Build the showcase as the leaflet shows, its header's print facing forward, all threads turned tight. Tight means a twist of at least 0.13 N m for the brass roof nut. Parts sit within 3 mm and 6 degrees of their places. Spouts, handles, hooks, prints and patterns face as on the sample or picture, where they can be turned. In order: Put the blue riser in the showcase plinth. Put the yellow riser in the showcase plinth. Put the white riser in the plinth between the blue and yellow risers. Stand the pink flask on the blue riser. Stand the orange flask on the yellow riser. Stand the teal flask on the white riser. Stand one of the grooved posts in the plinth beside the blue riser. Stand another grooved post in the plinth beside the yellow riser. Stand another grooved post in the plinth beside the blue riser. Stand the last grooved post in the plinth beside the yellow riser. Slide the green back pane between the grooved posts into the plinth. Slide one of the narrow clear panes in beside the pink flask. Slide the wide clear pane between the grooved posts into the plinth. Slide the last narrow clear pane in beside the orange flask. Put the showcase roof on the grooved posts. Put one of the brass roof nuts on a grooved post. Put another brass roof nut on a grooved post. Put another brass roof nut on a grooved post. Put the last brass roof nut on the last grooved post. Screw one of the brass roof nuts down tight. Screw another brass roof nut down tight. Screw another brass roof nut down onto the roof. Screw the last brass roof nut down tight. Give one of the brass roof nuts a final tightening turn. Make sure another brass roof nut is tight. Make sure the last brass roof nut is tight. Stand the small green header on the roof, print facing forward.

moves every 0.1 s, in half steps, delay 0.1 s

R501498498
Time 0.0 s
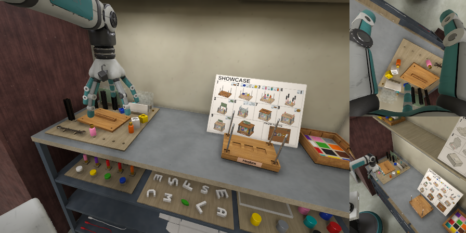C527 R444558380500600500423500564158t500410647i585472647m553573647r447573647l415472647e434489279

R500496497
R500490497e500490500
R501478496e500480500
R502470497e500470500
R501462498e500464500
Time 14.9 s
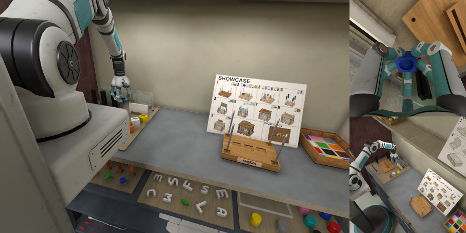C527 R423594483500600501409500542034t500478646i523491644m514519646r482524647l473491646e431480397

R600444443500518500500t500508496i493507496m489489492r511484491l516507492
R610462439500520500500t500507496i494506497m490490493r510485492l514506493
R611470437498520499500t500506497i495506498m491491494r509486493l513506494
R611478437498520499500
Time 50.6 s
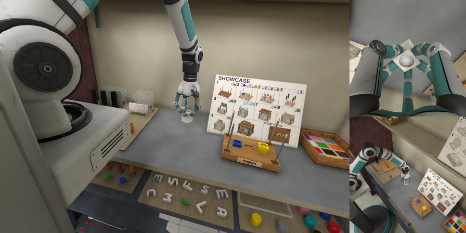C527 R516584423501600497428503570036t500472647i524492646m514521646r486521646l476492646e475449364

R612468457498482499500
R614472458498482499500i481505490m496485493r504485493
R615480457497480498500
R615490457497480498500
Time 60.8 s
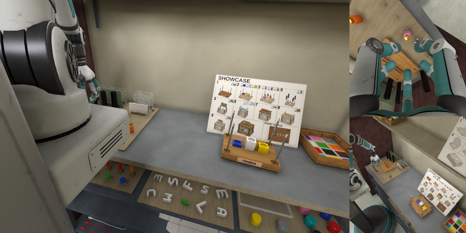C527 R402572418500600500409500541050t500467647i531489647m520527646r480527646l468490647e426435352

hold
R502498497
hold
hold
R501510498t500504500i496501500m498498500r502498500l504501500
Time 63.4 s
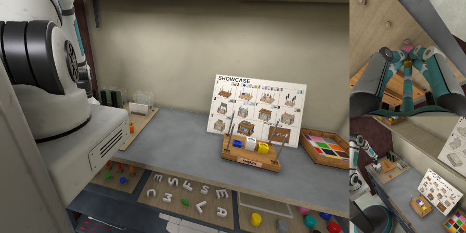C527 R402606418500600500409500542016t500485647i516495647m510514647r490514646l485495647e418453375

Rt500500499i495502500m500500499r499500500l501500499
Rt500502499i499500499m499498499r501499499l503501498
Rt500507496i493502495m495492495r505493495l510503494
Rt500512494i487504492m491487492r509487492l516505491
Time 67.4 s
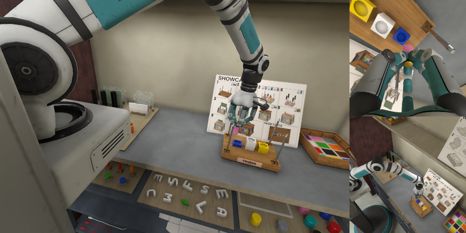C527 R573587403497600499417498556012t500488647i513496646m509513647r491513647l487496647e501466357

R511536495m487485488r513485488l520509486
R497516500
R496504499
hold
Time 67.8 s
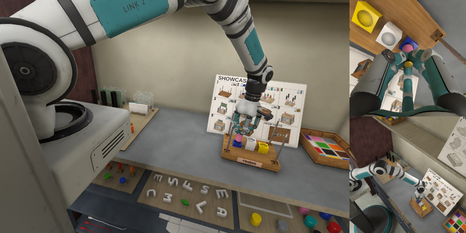C527 R576594402497600499417498556012t500488647i513496646m509513647r491513647l487496647e506474357

hold
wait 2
R496496499
R493496500
hold
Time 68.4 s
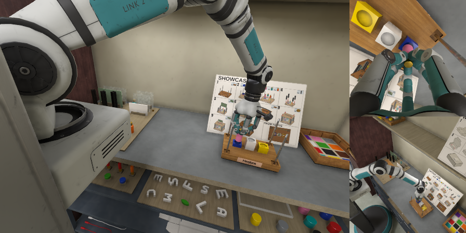C527 R576594402497600499417498556012t500488647i513496646m509513647r491513647l487496647e506474357

hold
hold
R498504499
R498510499501500498500
R498510499
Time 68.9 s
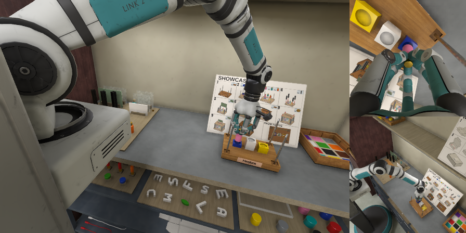C527 R576594402497600499417498556012t500488647i513496646m509513647r491513647l487496647e506474357

R498508499t499512493i485505491m486485488r513484487
R497508498
R497506498
R498504499502500501500
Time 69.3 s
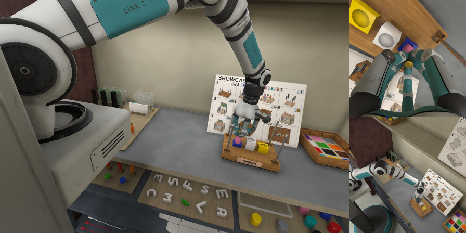C527 R576597402498600499417499556012t500488647i513496646m509513647r491513647l487496647e507475358

R498504499
hold
hold
Rt500506497i492502496m492492495r507492495l511505494
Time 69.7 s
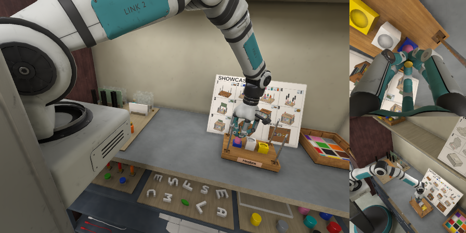C527 R576598402497600500417498556012t500488647i513496646m509513647r491513647l487496647e507476358

Rt500501500i499500500m500499500r500499500l501500500
Rt500499500i501500500m500501500r500501500l499500500
Rm500501500r499501500
Rt500499499i501500499m500501499l499500499
Rm501501499r499501499l498500499
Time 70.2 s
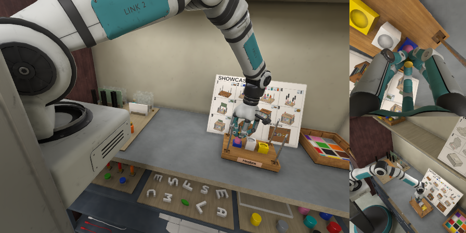C527 R576598402497600500417498556016t500487647i514496647m510514648r490514647l486496648e507476358

Rt500495499i505498499m503504499r497504499l494498499
Rt500491500i507497500m504505500r496505500l493497500
Ri505498501m503503500r497503500l495498500
Rt500497500i502499501m501500500r499501500l498499500
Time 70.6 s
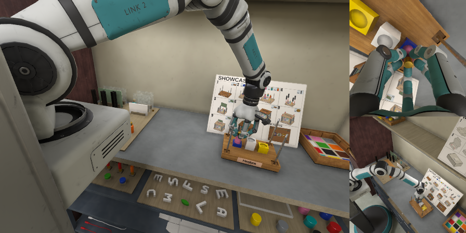C527 R576598402497600500417498556023t500482646i518494645m512517646r488517646l482494646e507476358

Rm499499500r501499500
Rr501498500l501500500
Rt500501500m499499500
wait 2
R498484499
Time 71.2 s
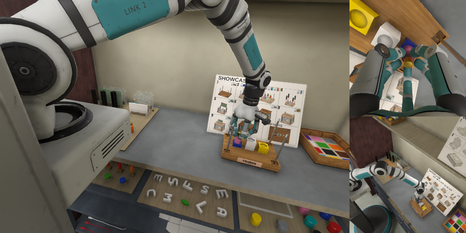C527 R576598402497600500417498556025t500479646i520494646m512517647r488517646l480494647e507476358

R496466499
R486442502
R469424509500502500500
R440422521498504499500
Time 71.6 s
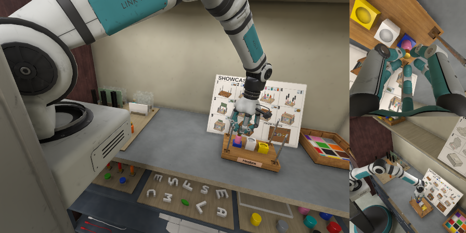C527 R574590403498600500417498556025t500479646i520494646m512517646r488516646l480494647e505471357

R412434530498504499500
R392454534500504500500
R385474531500504500500
R383488529500504500500
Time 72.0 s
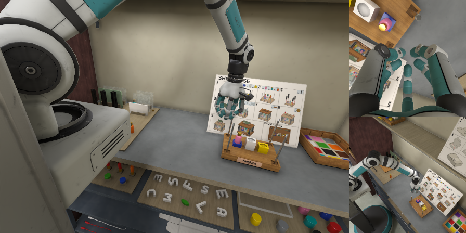C527 R558578409499600500419499558025t500479646i520494646m512517646r488516646l480494647e493457357

R381496528500504500500
R381500525500504500500
R381500525502504501500
R382500524502506501500
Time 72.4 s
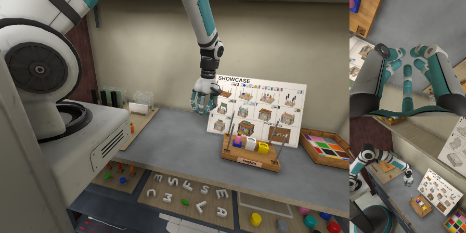C527 R529577416500600500421500561025t500479646i520494646m512517646r488516646l480494646e480448358

R382500521
R380500520500504500500
R380500520500504500500
R380500517499504502500
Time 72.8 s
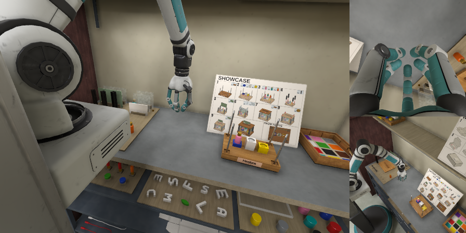C527 R503577421500600500423500564025t500479646i520494646m512517646r488516646l480494646e467442359

R381498515500504503500
R381498515502506501500
R381498515
R382502514500504500500
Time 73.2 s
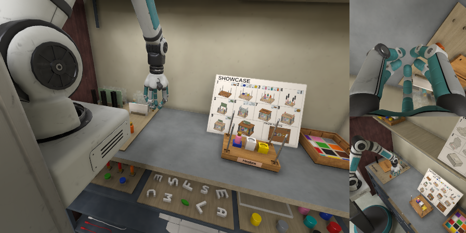C527 R476577424500600500426500567025t500479646i520494646m512517646r488516646l480494646e456439359

R383502515500504500500
R395504513500504503500
R410506512500504503500
R444514506
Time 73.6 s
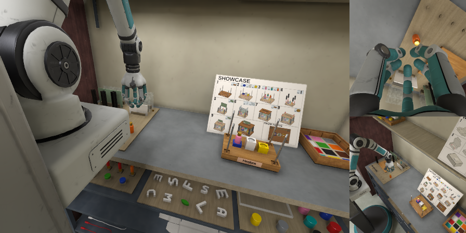C527 R452578428501600500428500569025t500479646i520494646m512517646r488516646l480494646e445438361

R477518501
R497512498
hold
hold
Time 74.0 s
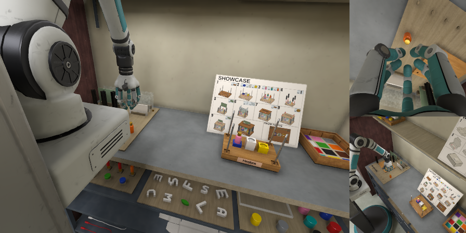C527 R446581428500600500428500569025t500479646i520494646m512517646r488516646l480494646e442440363

hold
hold
R504500498
R505500496
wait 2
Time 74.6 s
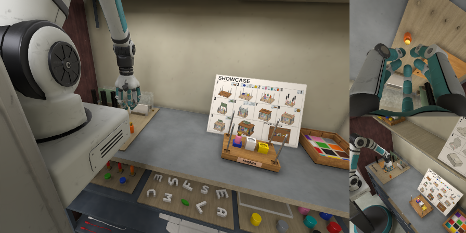C527 R446582428500600500428500569025t500479646i520494646m512517646r488516646l480494646e443440364

hold
R501512498t500497500i503499500m502503500r498503500l497499500
R501530498
R501558498t500497500
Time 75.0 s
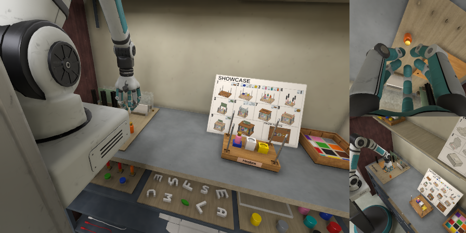C527 R446583428500600500428500569026t500479646i520493646m512517646r488517646l480493646e443440364

R501580498
R501582498
R501570498
R502550497
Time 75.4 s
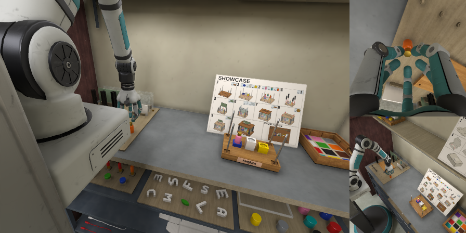C527 R446600429500600500428500569032t500476646i523493646m514519647r486519646l477493647e443449375

R502532497
R502514497
hold
hold
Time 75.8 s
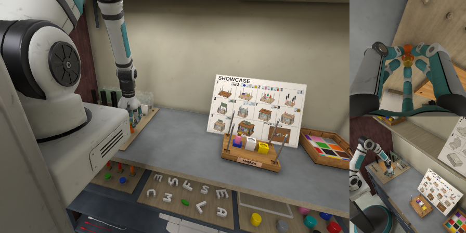C527 R447607428500600500428500569032t500476646i523493646m514520647r486519646l477493647e444454380

hold
Rt500503500i497501500m498497500r502498500l503501500
Rt500505500i496501500m497496500r503496500l505502500
Ri495502500m497496500
Rt500505500i495502500m497496500r503496500l505502500
Rt500505500i495502500m497496500r503496500l505501500
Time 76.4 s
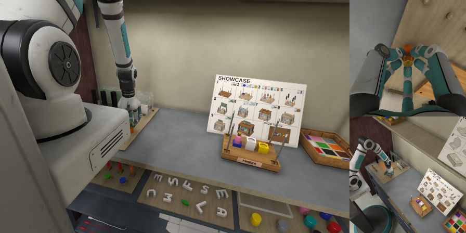C527 R447606428500600500428500569024t500480647i520494647m512516647r488516647l481494647e444454380

Rt500505500i495502500m497496500r503496500l505501500
Rt500505500i495502500m497496500r503496500l505502500
Rt500505500i495502500m497495500r503496500l505502500
Rt500503498i496501497m497496497r503496497l504502497
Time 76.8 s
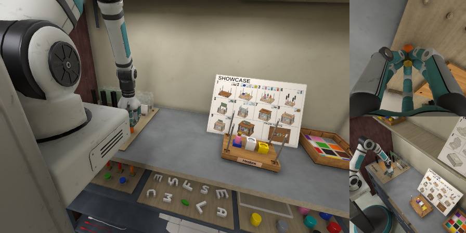C527 R447606428500600500428500569015t500485647i515495647m509513647r491513647l485495647e444454380

Rt500507495i489503493m493490493r507491493l511503493
Rt500512492i483505488m489485488r510486488l517505488
Ri482506488m489485488r511485488l518506488
hold
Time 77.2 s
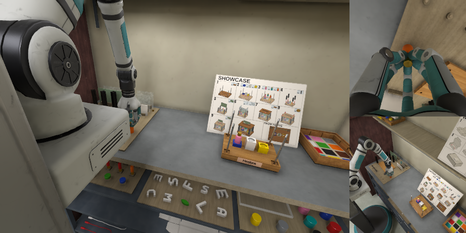C527 R447607428500600500428500569012t500486646i514496647m508512647r491512646l487495647e444454380

Rr511486489
hold
Rr511486490
hold
R501490498
R501476498
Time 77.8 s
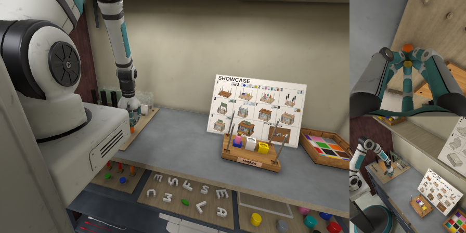C527 R447606428500600500428500569012t500487646i514496647m508512647r491511646l487495647e444454380

R522464494
R560460484500502500500
R595464477
R616470475
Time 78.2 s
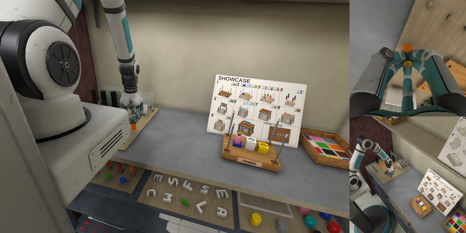C527 R450601428500600500428500570012t500487646i514496647m508512647r491511646l487495647e447450375

R625476474500502500500
R626478472
R626476472501502498500
R625474474501502498500
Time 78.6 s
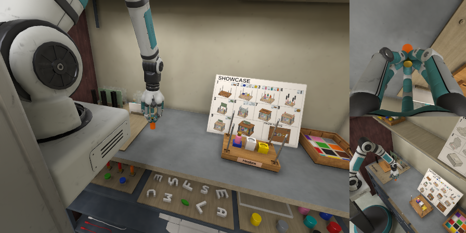C527 R478595422499600500429499571012t500487646i514496647m508512647r491511646l487495647e459447369

R623472473
R625470474500502500500
R623468473
R622466474501502498500
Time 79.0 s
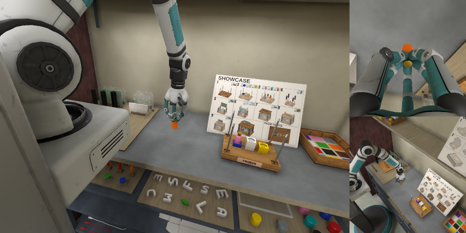C527 R502590417499600501430499571012t500487646i514496647m508512647r491511646l487495647e471447363

R622466474
R622464474498502499500i482505489m490484489r511487490l518507488
R620466473498504499500
R620468473
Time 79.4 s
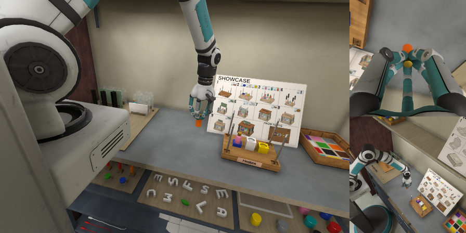C527 R533582412499600501431498573012t500487646i514496647m508512647r491511646l487495647e481449358

R621474471501502498500
R624478471
R624486468500502500500
R622494467500502500500
